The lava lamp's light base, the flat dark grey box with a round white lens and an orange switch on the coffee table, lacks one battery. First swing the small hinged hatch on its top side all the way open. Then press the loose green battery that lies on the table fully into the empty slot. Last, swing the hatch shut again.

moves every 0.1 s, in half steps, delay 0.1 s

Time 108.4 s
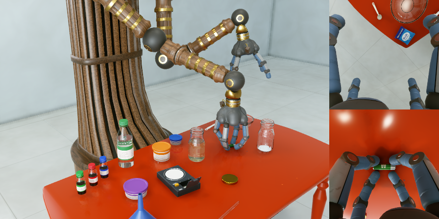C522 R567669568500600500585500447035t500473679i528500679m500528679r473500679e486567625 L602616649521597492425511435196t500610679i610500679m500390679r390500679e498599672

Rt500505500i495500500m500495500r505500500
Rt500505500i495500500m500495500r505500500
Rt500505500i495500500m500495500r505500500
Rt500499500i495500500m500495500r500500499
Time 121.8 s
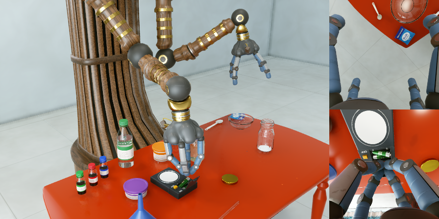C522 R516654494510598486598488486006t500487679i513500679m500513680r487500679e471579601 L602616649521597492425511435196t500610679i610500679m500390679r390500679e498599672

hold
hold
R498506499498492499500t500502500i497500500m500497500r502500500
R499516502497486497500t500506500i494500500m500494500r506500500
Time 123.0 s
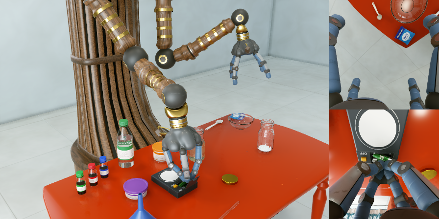C522 R516661494515598485599485501002t500490681i510501681m500511682r489500681e466582600 L602616649521597492425511435196t500610679i610500679m500390679r390500679e498599672

R496510500t500506496
R495506502
R495508502m499491495
R496510500r508500496
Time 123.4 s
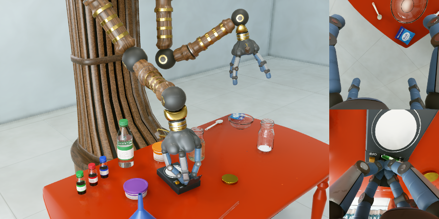C522 R516663494515598485599485501002t500490680i510501680m499511681r489500681e466583600 L602616649521597492425511435196t500610679i610500679m500390679r390500679e498599672

R496514500t500520488i473500481m500471480r528500481
R496516500t500534475i454500460m500452458r547500460
R496520500t500543462i444499438m501441436r557499438e506496496
R496526500i445499439
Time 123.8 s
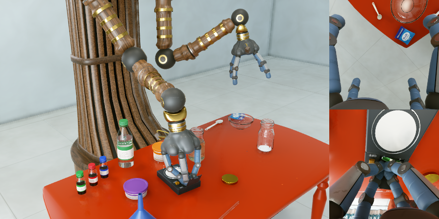C522 R515664494515598485599485501000t500492679i508502679m499510680r490501680e465583600 L602616649521597492425511435196t500610679i610500679m500390679r390500679e498599672

R496532500t500542463i444498440r557500439
R494536500m502442438
R494538500i445498440r556500439
hold
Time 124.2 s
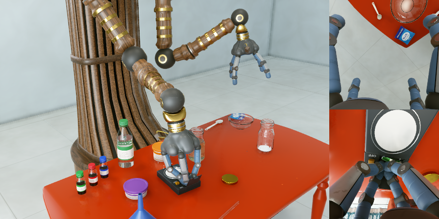C522 R516664494516597484599484501000t500492679i507502679m499510680r491500679e465583600 L602616649521597491425511435196t500610679i610500679m500390679r390500679e498599672

hold
hold
hold
hold
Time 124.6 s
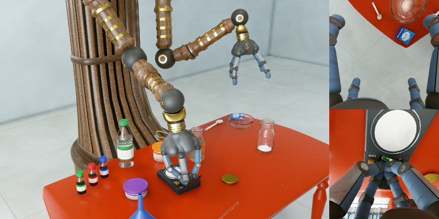C522 R516664494517597484599483501000t500492679i507502679m499510680r491500679e465583600 L602616649521597492425511435196t500610679i610500679m500390679r390500679e498599672

hold
hold
hold
hold
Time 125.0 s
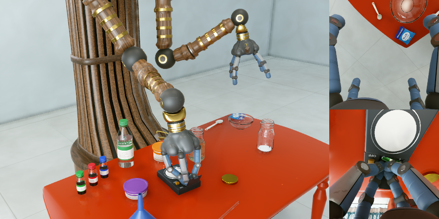C522 R516664494517597484599483501000t500492679i507502679m499510680r491500679e465583600 L602616649521597492425511435196t500610679i610500679m500390679r390500679e498599672

hold
hold
hold
hold
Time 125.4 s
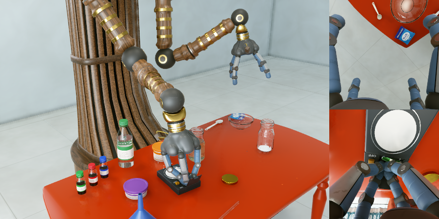C522 R516664494517597484599483501000t500492679i507502679m499510680r491500679e465583600 L602616649521597492425511435196t500610679i610500679m500390679r390500679e499599672

R494520500t500540465i447498444m501444442r554500443
R494500500t500527479i461498467m501459465r540500466
R496480500t500507494i489498491m502486490r513500490
R497462501501502503500t500496500i504498500m502502499r497500499
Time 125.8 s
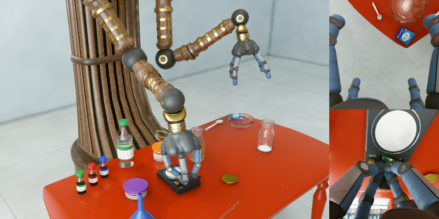C522 R515664494515598485599485501000t500492679i508502679m499510680r490500680e465583600 L602616649521597492425511435196t500610679i610500679m500390679r390500679e499599672

R503456503500506500500t500496500i504499500
R508466507500512500500m501501499
R513476510502518501500i501499500e524484510
R520482510502522501500e529482509
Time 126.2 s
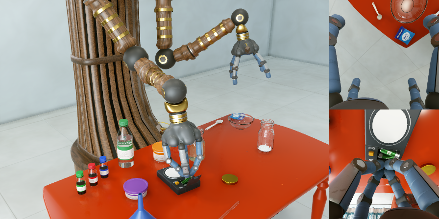C522 R516656495514598484599485494007t500487679i513501679m500513679r487500679e467583602 L602616649521597492425511435196t500610679i610500679m500390679r390500679e498599672

R518488509500520500500e522486509
R510492506500514500500
R503494503500508500500
hold
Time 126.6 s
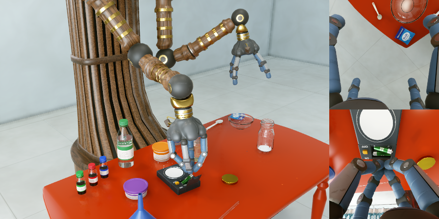C522 R520654496512598483597485481007t500487679i513500679m500513679r487500679e471580605 L602616649521597492425511435196t500610679i610500679m500390679r390500679e499599672

hold
hold
hold
R500500500
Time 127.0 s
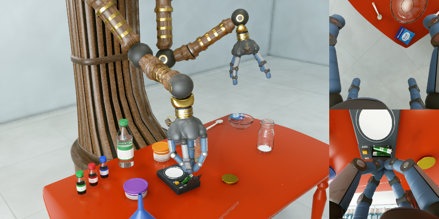C522 R519654496512598483597485481007t500487679i513500679m500513679r487500679e471580605 L602616649521597492425511435196t500610679i610500679m500390679r390500679e498599672

R500502500
hold
hold
hold
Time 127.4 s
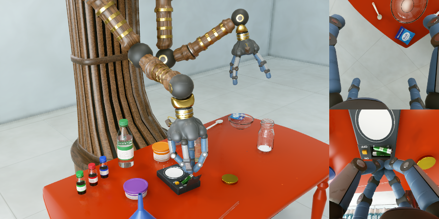C522 R520654496512598483597485481007t500487679i513500679m500513679r487500679e471580605 L602616649521597492425511435196t500610679i610500679m500390679r390500679e498599672

hold
hold
hold
hold
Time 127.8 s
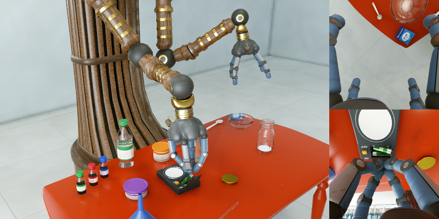C522 R520654496512598483597485481007t500487679i513500679m500513679r487500679e471580605 L602616649521597492425511435196t500610679i610500679m500390679r390500679e498599672

hold
hold
R498502504504500502500t500504500i495500500m500496500r504500500
R501508507507500505500t500505500i494500500m500494500r505500500
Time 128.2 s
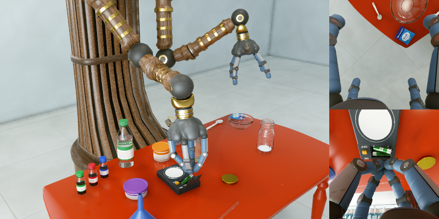C522 R520654496511598483597485481007t500487679i513500679m500513679r487500679e471580605 L602616649521597492425511435196t500610679i610500679m500390679r390500679e498599672

R504512512511500509500t500505500i493500500r506500500
R503514514515500510500t500503499i495500498m500495498r504500498
R505516515516500509500t500506497i490500495m500491495r509500495
R503516514514500508500t500507496m500490495r509500495
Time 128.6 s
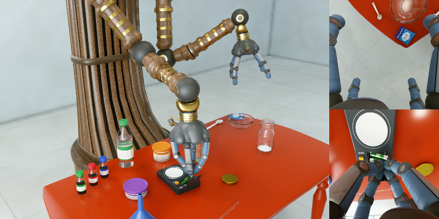C522 R521657499505600492598494480004t500489680i511500681m500512681r488500681e475577601 L602616649521597492425511435196t500610679i610500679m500390679r390500679e498599672

R502510512512500507500
R501504507507500505500t500506497
R498502504503500503500t500506497
Rm500491495
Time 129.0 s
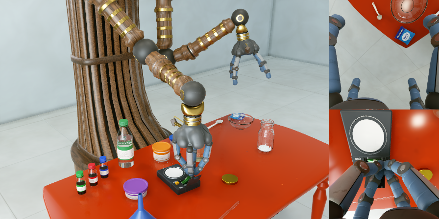C522 R521660502500600500598500479003t500489680i511500681m500511681r489500680e478574596 L602616649521597492425511435196t500610679i610500679m500390679r390500679e498599672

Rm500492495
Rt500505497
Rr508499496
R498500499i492500495
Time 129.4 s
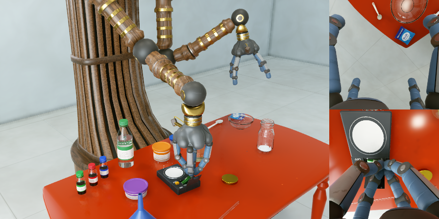C522 R521660502500600500598500480003t500489680i510500681m499512680r489500680e478574596 L602616649521597492425511435196t500610679i610500679m500390679r390500679e498599672

R498506499i492501495m499492496r508500496
R498508499
R498508499r507500496
R496508498
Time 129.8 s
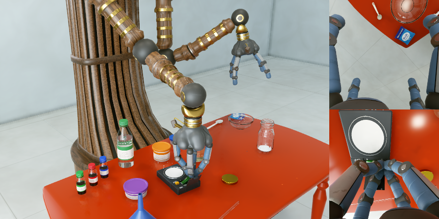C522 R521661502500600500598500480003t500489680i511501680m499512680r489500680e478574595 L602616649521597492425511435196t500610679i610500679m500390679r390500679e498599672

R496506500t500507496i489500494m500489494r511500494
R496508500
R496510498t500507496i488500494m500488494
R496512500
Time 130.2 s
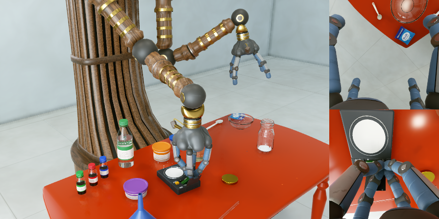C522 R521662501500600500598500479003t500490679i510501680m499512680r489501680e477574595 L602616649521597492425511435196t500610679i610500679m500390679r390500679e498599672

R496516500
R496516500t500508497i488499494m501488494r512499494
R496520500
R496524500
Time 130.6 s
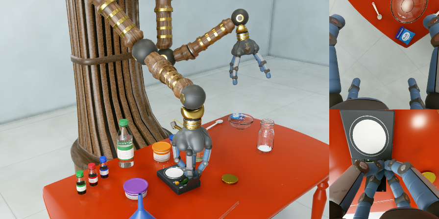C522 R520662501499600500598500479002t500490679i510501681m499512681r489501680e477574594 L602616649521597492425511435196t500610679i610500679m500390679r390500679e498599672

R496528498
R496534498
R496538500
R495540502
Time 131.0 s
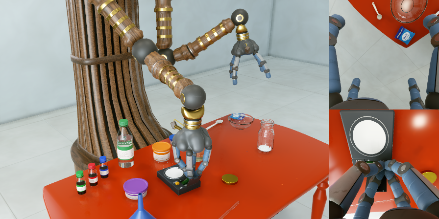C522 R520662501499600499598501479002t500491679i510502681m500512681r489502680e477573594 L602616649521597492425511435196t500610679i610500679m500390679r390500679e498599672

hold
hold
hold
hold
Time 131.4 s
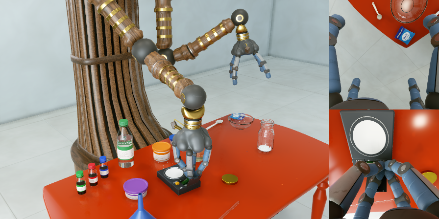C522 R520662501499600499598501479002t500491679i510502681m500512681r489502680e477574593 L602616649521597492425511435196t500610679i610500679m500390679r390500679e499599672

hold
hold
hold
hold
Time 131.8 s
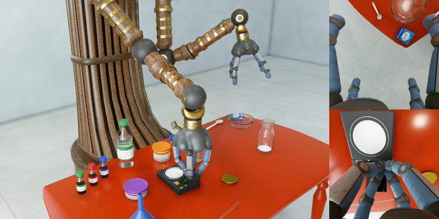C522 R520662501499600499598501479002t500491679i510502681m500512681r489502680e477574593 L602616649521597492425511435196t500610679i610500679m500390679r390500679e499599672

hold
hold
hold
hold
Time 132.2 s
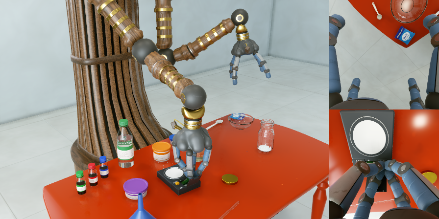C522 R520662501499600499598501479002t500491679i510502681m500512681r489502680e477574593 L602616649521597492425511435196t500610679i610500679m500390679r390500679e499599672

hold
hold
hold
hold
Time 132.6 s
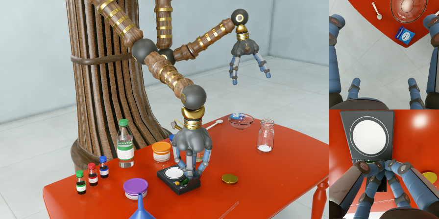C522 R520662501499600499598501479002t500491679i510502681m500512681r489502680e477574593 L602616649521597492425511435196t500610679i610500679m500390679r390500679e499599672

hold
hold
hold
hold
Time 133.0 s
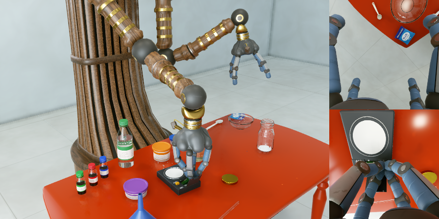C522 R520662501499600499598501479002t500491679i510502681m500512681r489502680e477574593 L602616649521597492425511435196t500610679i610500679m500390679r390500679e499599672

hold
hold
hold
hold
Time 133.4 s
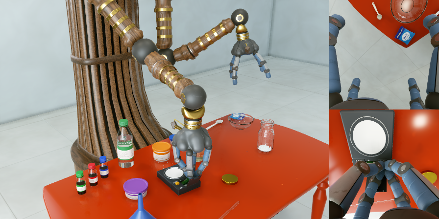C522 R520662501499600499598501479002t500491679i510502681m500512681r489502680e477574593 L602616649521597492425511435196t500610679i610500679m500390679r390500679e499599672

hold
hold
hold
hold
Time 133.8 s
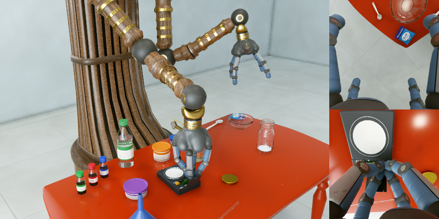C522 R520662501499600499598501479002t500491679i510502681m500512681r489502680e477574593 L602616649521597492425511435196t500610679i610500679m500390679r390500679e499599672

hold
hold
hold
hold
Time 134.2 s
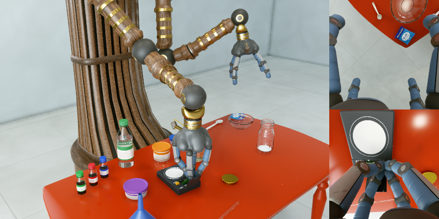C522 R520662501499600499598501479002t500491679i510502681m500512681r489502680e477574593 L602616649521597492425511435196t500610679i610500679m500390679r390500679e499599672

hold
hold
hold
hold
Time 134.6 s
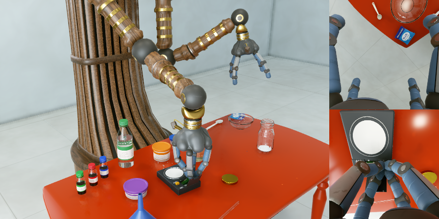C522 R520662501499600499598501479002t500491679i510502681m500512681r489502680e477574593 L602616649521597492425511435196t500610679i610500679m500390679r390500679e499599672

hold
hold
R496542500
R496546500
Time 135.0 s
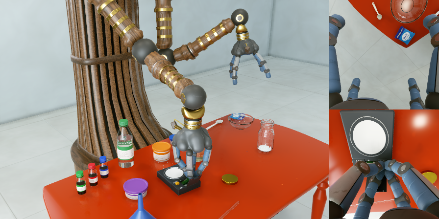C522 R520662501499600499598501479002t500491679i510502681m500512681r489502680e477574593 L602616649521597492425511435196t500610679i610500679m500390679r390500679e499599672

R495542502
R493544501
R493546501
hold
